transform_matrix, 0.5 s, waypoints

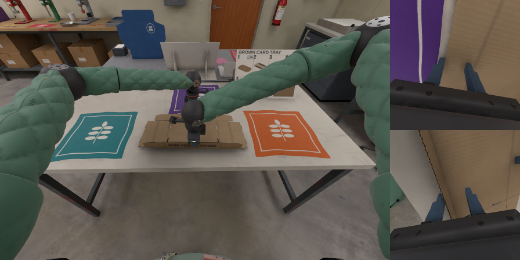R 596 3 69, 28 0 -96, 96 -2 28, 41. L 837 10 15, -8 0 -100, -100 1 8, 41. Base. Head 0 45. Camera 147 0 587, 70 0 -71, 0 -100 0
right matrix: 0.023 0.958 0.285 0.596 1.000 -0.024 0.001 0.003 0.008 0.285 -0.959 0.069; gripper: 0.041
left matrix: -0.014 -0.997 -0.078 0.837 -1.000 0.014 -0.004 0.010 0.005 0.078 -0.997 0.015; gripper: 0.041
base: 0.000 0.000 0.000
head: -0.001 0.784

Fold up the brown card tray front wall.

right matrix: 0.022 0.982 0.189 0.619 1.000 -0.023 0.001 0.003 0.006 0.189 -0.982 0.067; gripper: 0.040
left matrix: -0.016 -0.996 -0.086 0.834 -1.000 0.016 -0.003 0.010 0.005 0.086 -0.996 0.015; gripper: 0.040
head: -0.002 0.782
